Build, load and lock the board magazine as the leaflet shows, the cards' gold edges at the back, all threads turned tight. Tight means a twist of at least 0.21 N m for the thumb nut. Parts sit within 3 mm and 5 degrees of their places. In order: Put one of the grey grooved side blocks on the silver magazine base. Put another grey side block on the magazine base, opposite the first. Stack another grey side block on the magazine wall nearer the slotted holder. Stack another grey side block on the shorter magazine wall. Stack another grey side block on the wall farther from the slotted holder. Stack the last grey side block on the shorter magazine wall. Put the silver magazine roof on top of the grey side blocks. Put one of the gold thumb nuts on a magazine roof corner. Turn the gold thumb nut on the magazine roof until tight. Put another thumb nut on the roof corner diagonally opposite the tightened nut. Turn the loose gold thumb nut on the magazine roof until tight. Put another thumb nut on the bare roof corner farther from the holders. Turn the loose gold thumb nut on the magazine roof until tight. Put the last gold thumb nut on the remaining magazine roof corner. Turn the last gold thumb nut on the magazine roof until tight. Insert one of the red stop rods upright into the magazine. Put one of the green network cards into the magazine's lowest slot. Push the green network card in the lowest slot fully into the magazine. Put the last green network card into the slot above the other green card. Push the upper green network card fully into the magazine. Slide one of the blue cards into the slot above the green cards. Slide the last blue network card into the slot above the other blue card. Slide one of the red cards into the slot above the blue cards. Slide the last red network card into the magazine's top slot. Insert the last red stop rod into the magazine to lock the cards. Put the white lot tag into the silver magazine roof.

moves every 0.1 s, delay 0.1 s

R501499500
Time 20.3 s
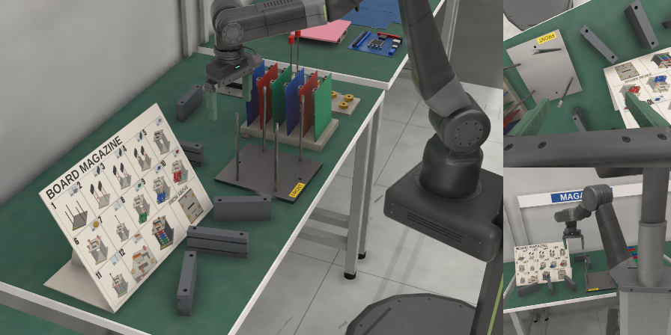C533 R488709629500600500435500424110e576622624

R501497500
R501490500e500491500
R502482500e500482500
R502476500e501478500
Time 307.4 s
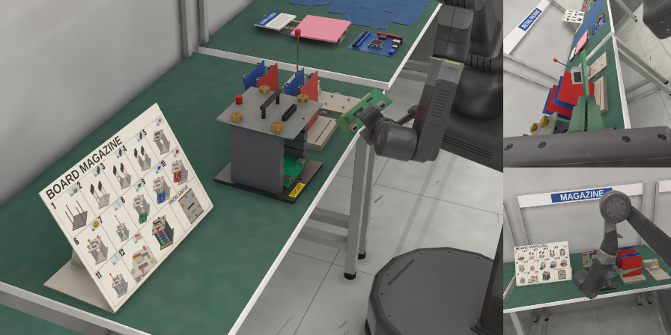C533 R575728647484524596560580490001e612630614

R504544474501463529500
R500544476494462525500
R495542479489462519500
R488535486487468512500
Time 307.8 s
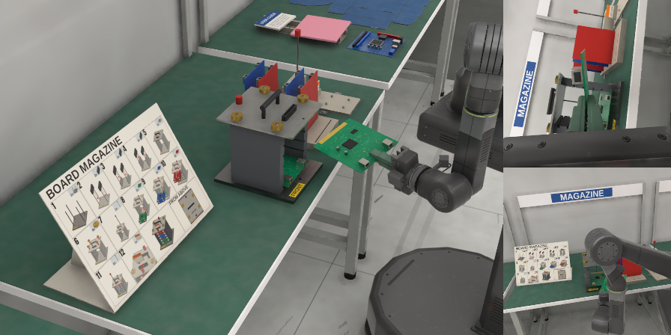C533 R577748635430501571516598514001e625657592

R482527494488475507500
R480517502492485504500
R481507507496494501500
R488501506498498500500
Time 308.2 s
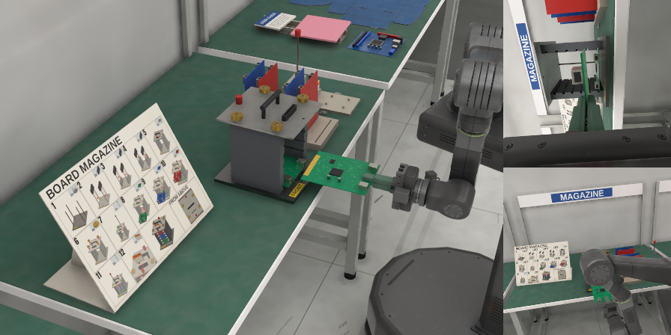C533 R571760631408499539500600502001e618673589

hold
hold
hold
hold
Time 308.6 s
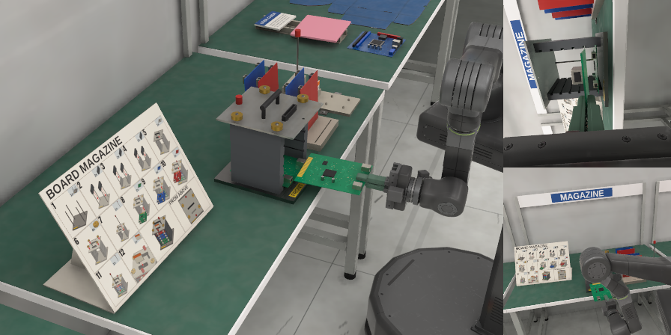C533 R568761632407500537500600500001e613673591

R499499501
R498499502
R493499505500501501500
R488499507
R488499507
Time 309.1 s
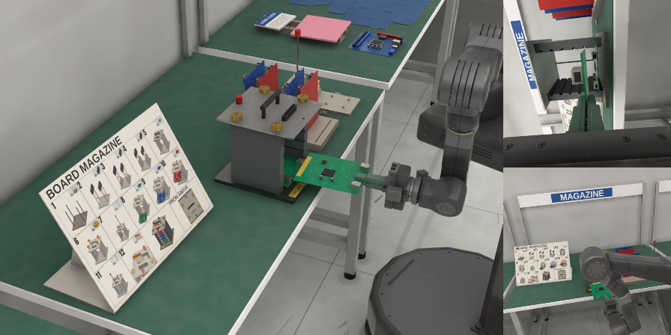C533 R566761633407500538500600500001e611673592

R492499506
R495499507
R497499508
R495500507
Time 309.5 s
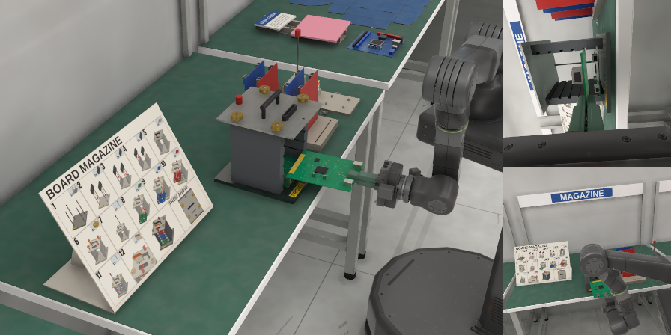C533 R562761635408500538499600500001e605673595

R493500505500501500500
R490499501500505500500
R489499497500507500500
R492499498500505500500
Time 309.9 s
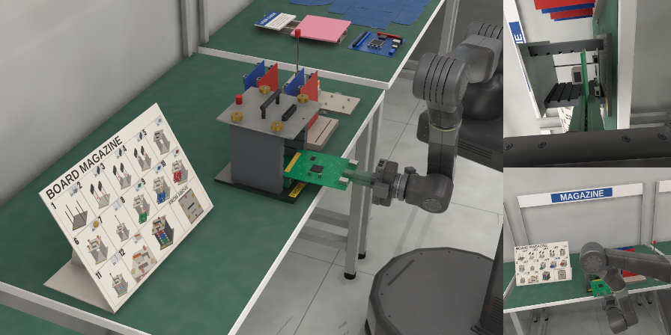C533 R559761636408500540500600500001e601673597

hold
hold
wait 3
R500500502
hold
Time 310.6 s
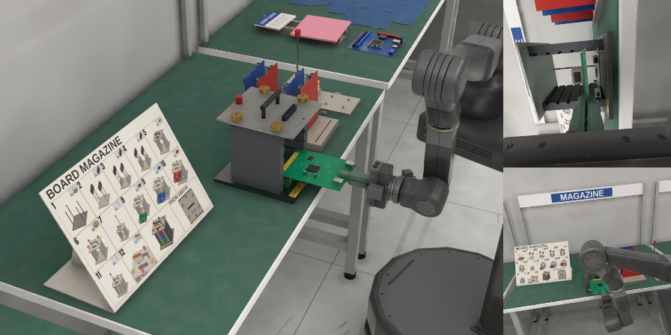C533 R557760636410500544500600500001e601672598

hold
R500500501
hold
R498499502
R492499504500501501500
R484499507
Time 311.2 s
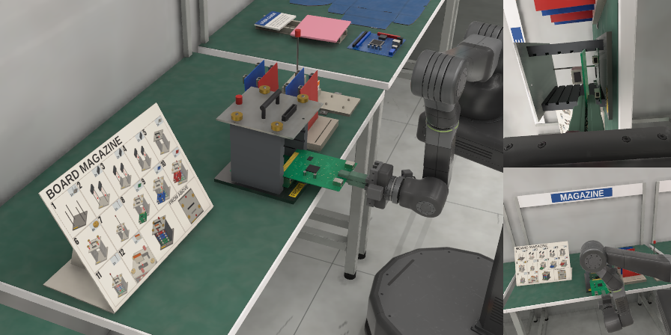C533 R557761636410500544500600500001e600672598

R475500513500501500500
R468499517
R465499519
R466499519
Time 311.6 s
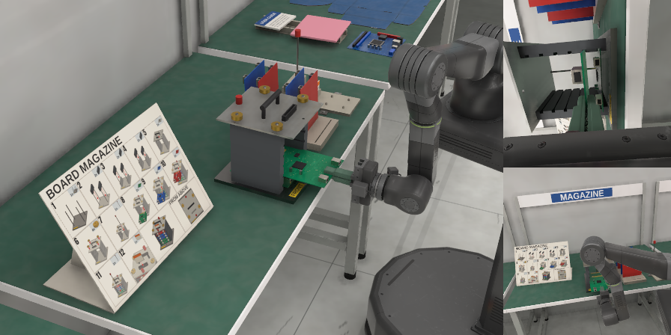C533 R546761641411500545500600500001e588672607

R473499515
R481499510500500500540
R491499505
hold
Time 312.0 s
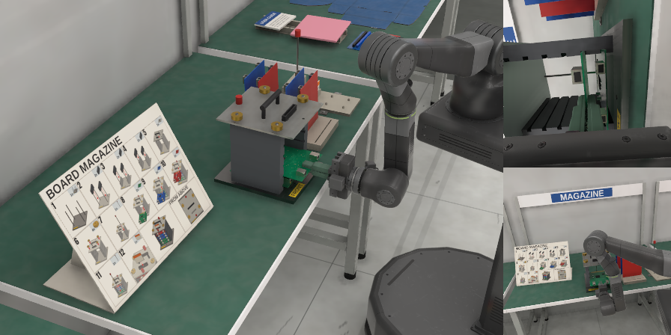C533 R534761647411500545500600500001e576671619

hold
hold
hold
hold
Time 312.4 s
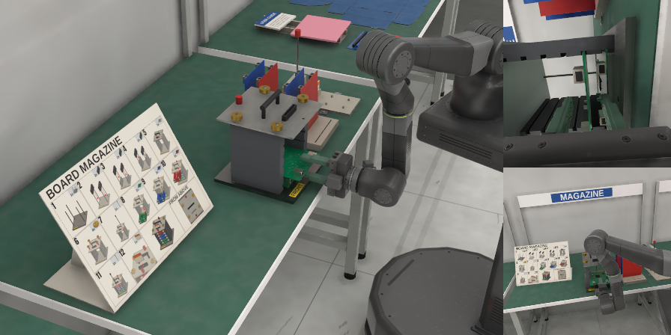C533 R533761647411500545500600500041e575671620

hold
R507500497
R515499494
R519492492
R519486492
R513485494
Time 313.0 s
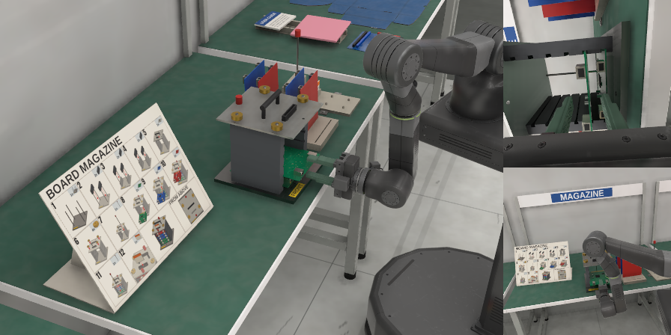C533 R538759645411500545500600500041e580670615

R506488498
R500493501
R496498504
R490500507
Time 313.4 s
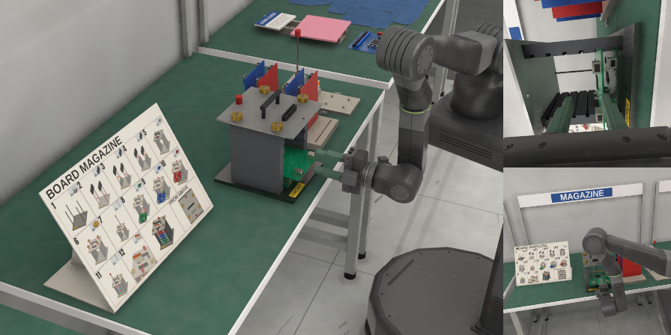C533 R542754643411500545500600500041e584665613

R486500508
R485499509
R485499509
R487499507
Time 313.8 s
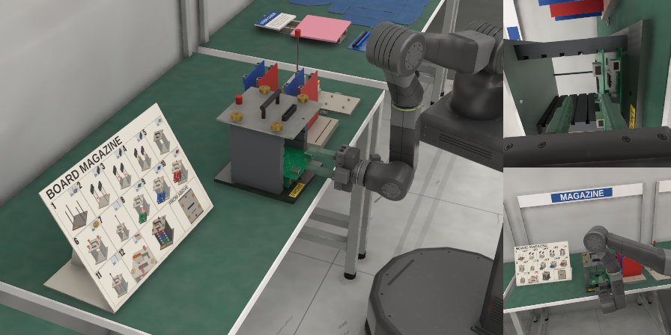C533 R536754646411500545500600500042e579665618

R491500505
R496500503
hold
R500499501
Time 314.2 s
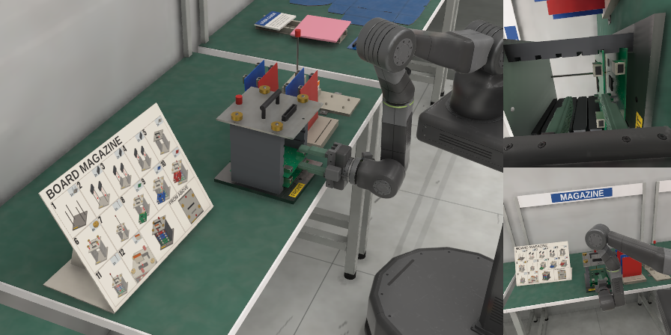C533 R532754648411500545500600500041e575665623

hold
hold
R509500497
R518499493
R520498492500501500500
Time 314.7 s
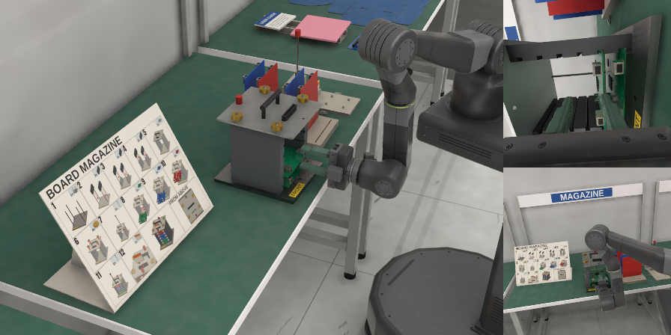C533 R534754647411500545500600500041e576665621

R518495496502504499500
R517485504505510497500
R519474512508516494485
R523463519511523489500
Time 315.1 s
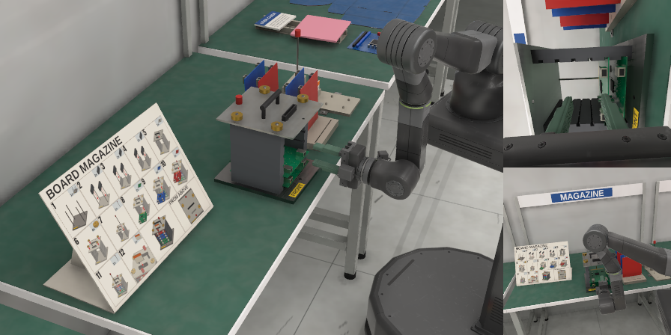C533 R542750647416500554504600506041e585661614

R527456524511528485500
R528455528509531480500
R525458532506533476500
R517465537499534471500
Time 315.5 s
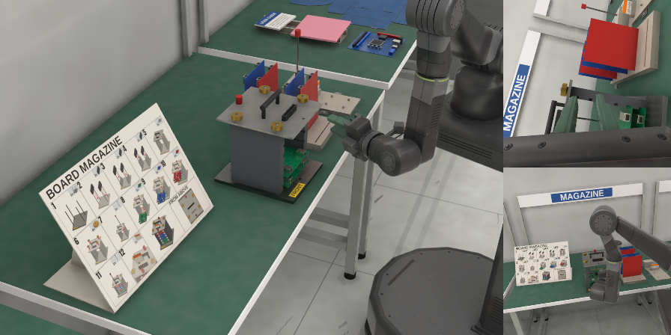C533 R553731657447508584534593513026e598641615

R510472541492533467500
R502481544484530466500
R496488544477526468500
R490494543471519472500
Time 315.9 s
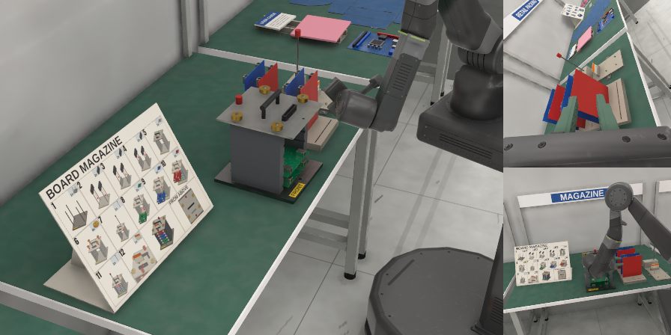C533 R557721675501537593572564474026e597621636

R485498542466513477500
R481502541462507484500
R477504539460502490500
R475503538461496498500
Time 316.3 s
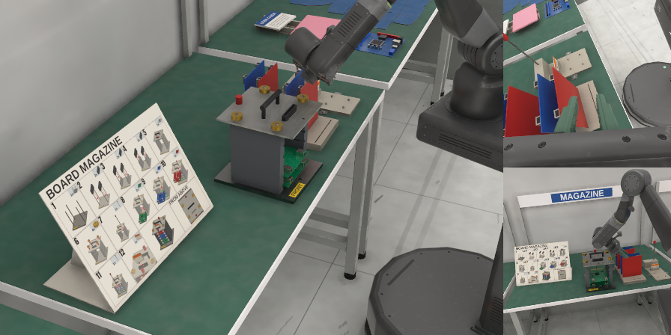C533 R549721693533574559578514439026e593611663

R473503538462492505500
R473503537465490511500
R474502534470489515500
R480501526479490515500
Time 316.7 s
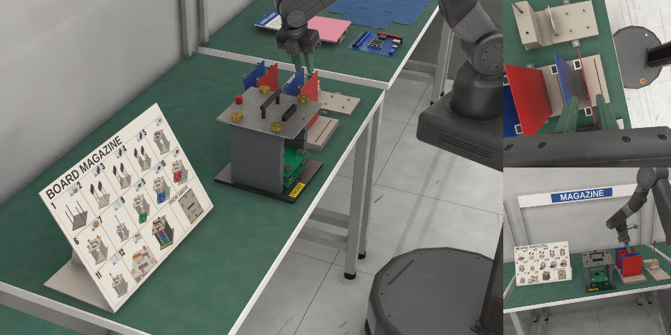C533 R537723710520597513585489449026e594607685

R487502517488492512500
R494501508495495507500
hold
hold
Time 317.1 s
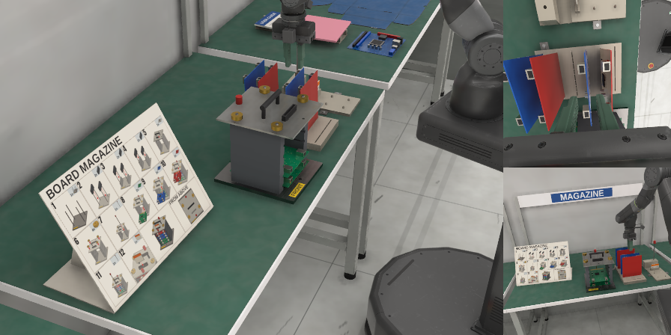C533 R531723716505600498591494459026e596606694

R501500500500500500500
hold
hold
hold
hold
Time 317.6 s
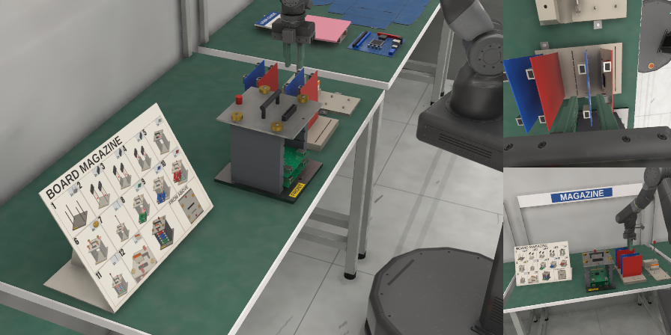C533 R531724716505600498591494459026e596606694

R502499500
R503499499
R503499498
hold
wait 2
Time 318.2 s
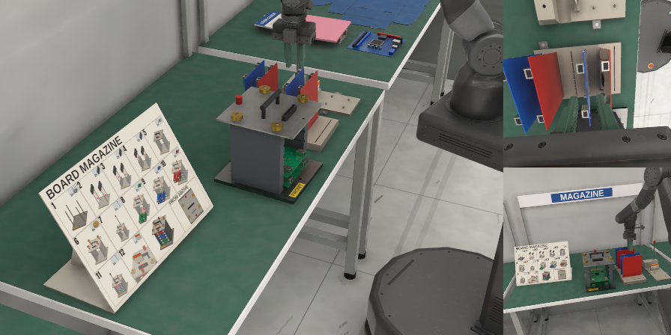C533 R532724716505600498591494459026e596606694

R502507500
R502516499
R502522499
R502524499
R503521499
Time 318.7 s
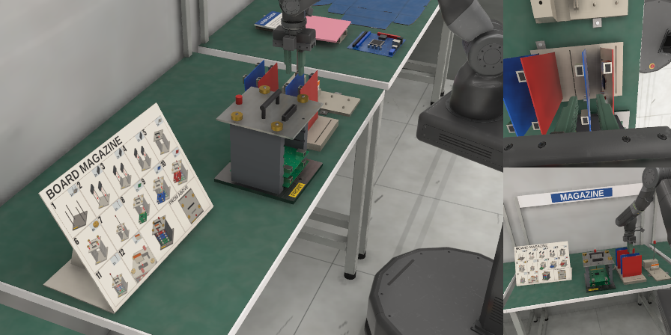C533 R532730716505600498591494459026e593608694

R502516499
R502509500
hold
hold
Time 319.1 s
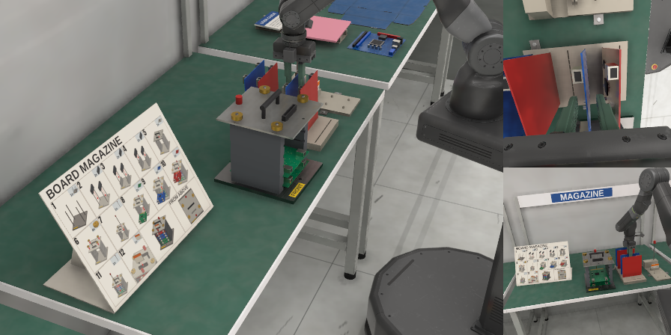C533 R532738715505600498591494459026e588611695

R502499500500500500474
hold
R501499500
hold
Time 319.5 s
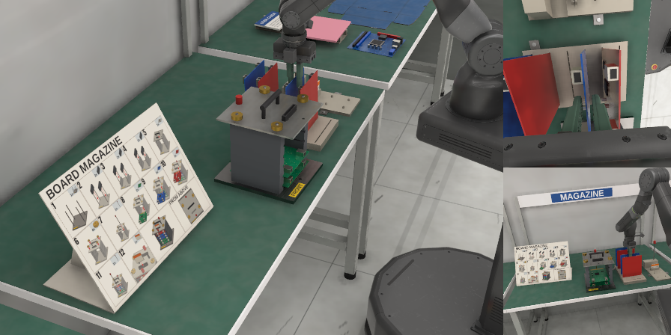C533 R532738715506600498591494459003e588611695

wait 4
R501498501
hold
hold
R500488501
R500476501
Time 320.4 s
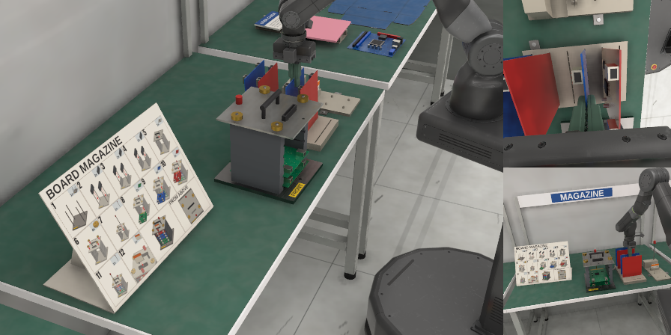C533 R532737715506600498591494459001e588611695

R500462501
R499452501
R498444502
R498441502
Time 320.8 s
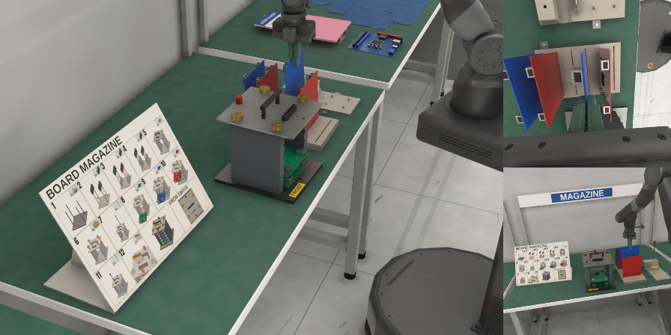C533 R531719716505600498591494459001e596605694

R498440501
R500442500500501500500
R505450494502502497500
R511460486505504494500
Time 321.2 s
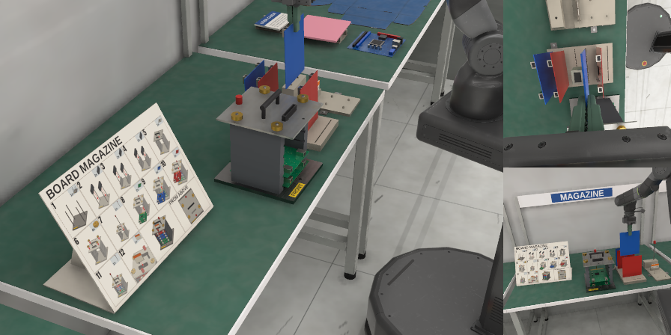C533 R530694716506600498590494458001e608599693

R518475475508506492500
R526488466512507490500
R532500459516508489500
R534510455519509489500
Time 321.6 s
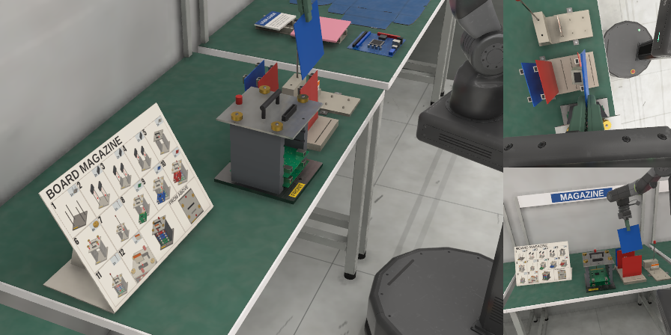C533 R539685704520597512585489448001e613596687

R534517455521508491500
R534521457523506494500
R533524459525505497500
R531525460527504500500
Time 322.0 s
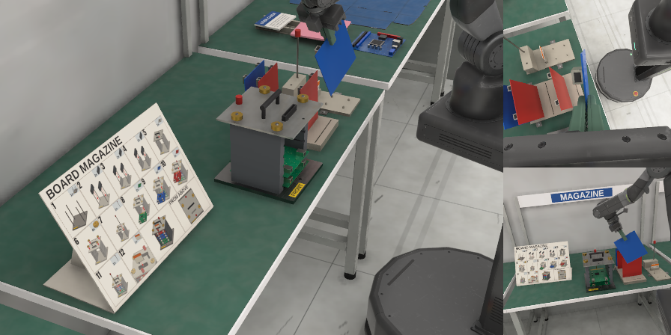C533 R554693684533585541578500437001e614597675

R528527462529501504500
R526529464530498508500
R524531466530495513500
R521532468529491518500
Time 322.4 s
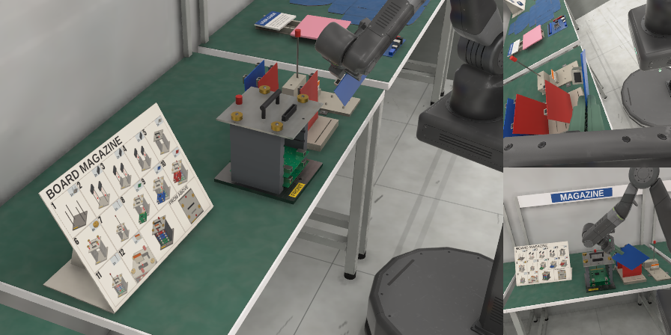C533 R566705667526561575576535445001e610604654

R519533468526486522500
R517535468523482526500
R514537469518477529500
R511539469513472531500
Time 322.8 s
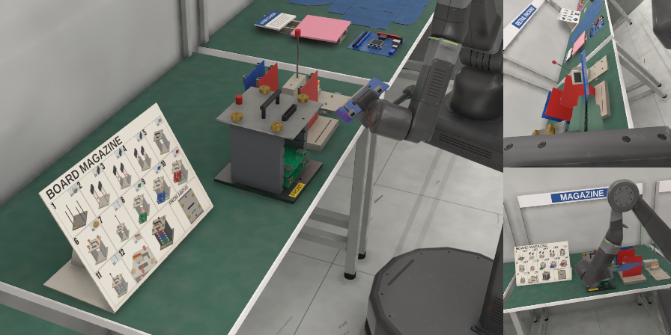C533 R574721652488529595563576485001e611619626

R509540469506468531500
R507541468500465529500
R502540470493463525500
R495538474489463520500
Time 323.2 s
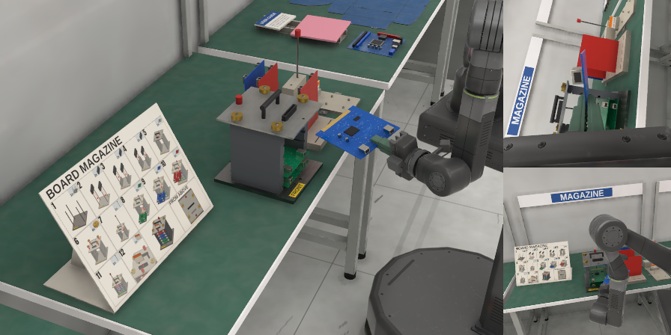C533 R577739637434504575522597514001e624643599

R486532484488469513500
R480524493489477507500
R478514502492487503500
R480506507496494501500
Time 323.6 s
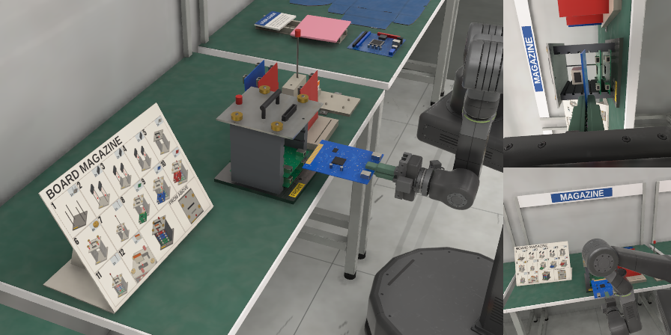C533 R572752630409500541501600502001e623662591

R488500507
R496499504
hold
hold
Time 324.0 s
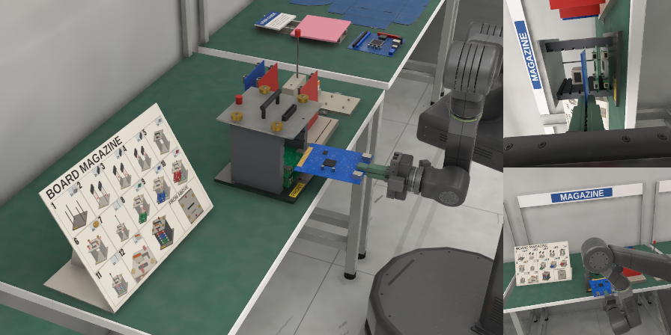C533 R567753632407500538500600500001e614664593

hold
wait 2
R498499502500500501500
hold
R499500502
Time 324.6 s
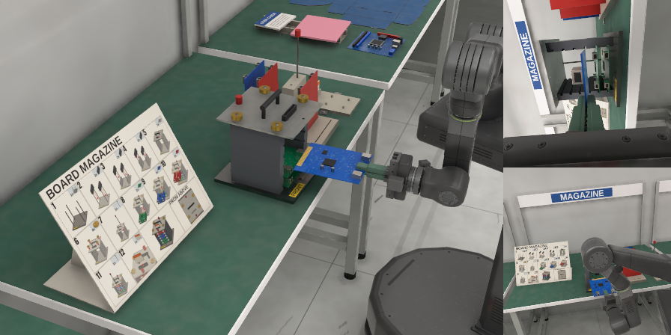C533 R567753632408500538500600500001e614664594

hold
hold
R495500504
R490500507
R489500508
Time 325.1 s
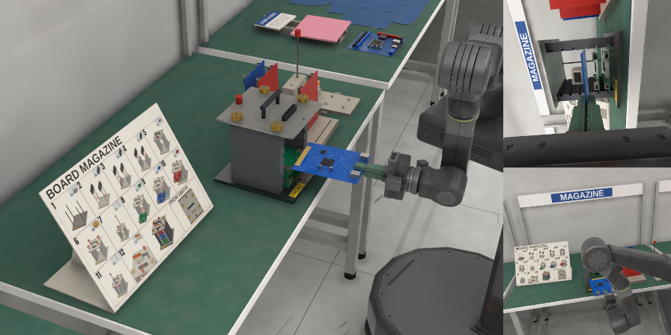C533 R565753633408500538500600500001e612665594

R492500507
R495500507
R497499508
R495499507
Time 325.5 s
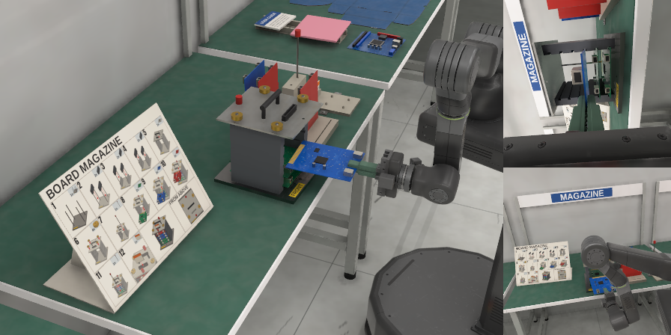C533 R562753636408500538500600500001e606665597

R492499505500501500500
R490500501500505500500
R489499497500507500500
R493499498500505500500
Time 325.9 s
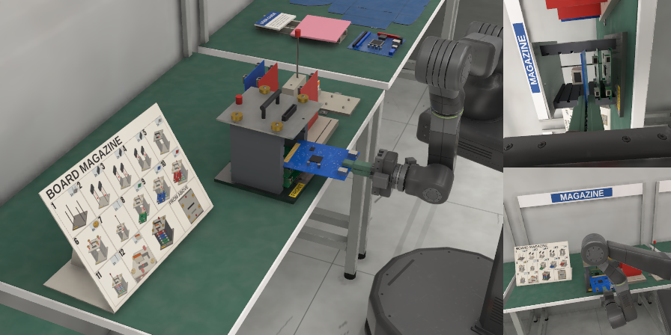C533 R558753636409500541500600500001e602665599

hold
hold
hold
hold
R491499504500501501500
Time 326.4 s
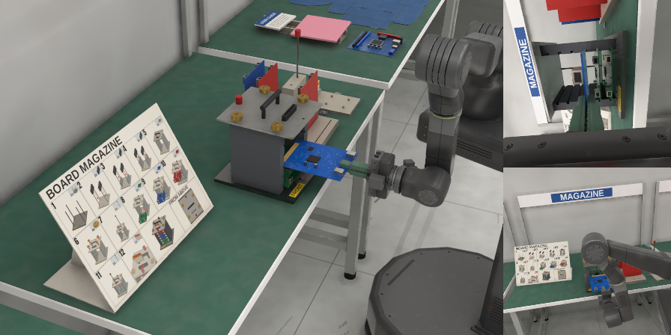C533 R557753636410500544500600500001e602664600

R481499508500502501500
R472500514500501500500
R465500518
R460499522
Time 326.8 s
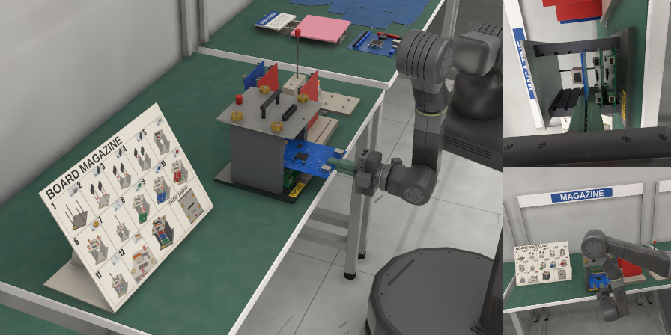C533 R548753640411500545500600500001e593664606

R459499522
R466499519
R474499515
R482499510
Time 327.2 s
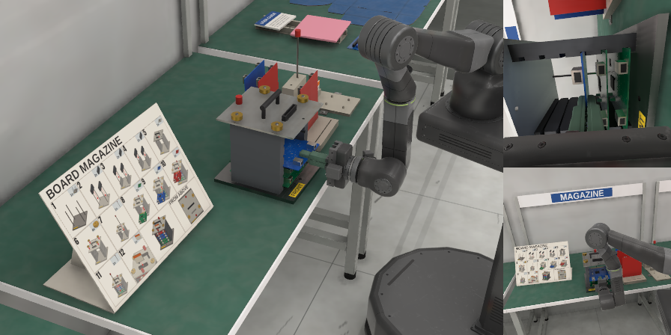C533 R531753648411500545500600500001e576663622

R488500507500500500512
hold
R499499501
hold
